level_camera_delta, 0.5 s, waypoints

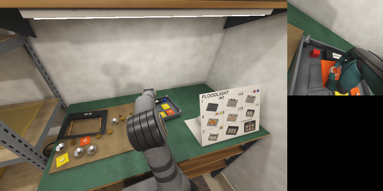R 45 544 561, 0 100 -1, 26 1 97, 8, tips 14 24 91, 15 52 92, 5 38 53. Base. Camera 619, 0 62 79, 100 0 0

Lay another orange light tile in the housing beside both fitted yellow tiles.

R560514527501512499492t500506498i501493497m500500500 B500500500
